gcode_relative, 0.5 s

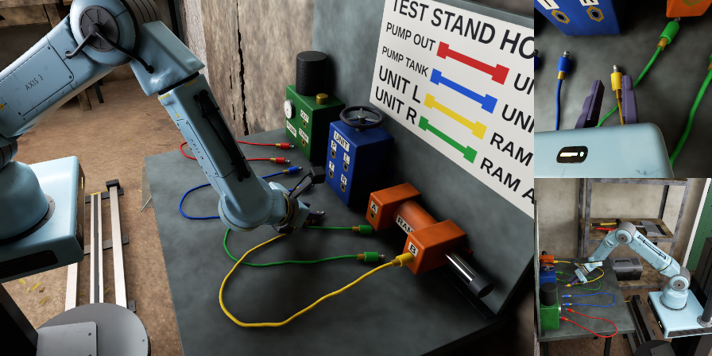R 651 -247 33, 80 19 -57, 23 -97 0, 28. Base. Camera 372 -734 551, 27 75 -60, 93 -36 -2

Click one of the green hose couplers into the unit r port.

G91 G1 X9.0 Y2.2 Z-18.3 A0.0 B0.0 C-0.4 S27.9
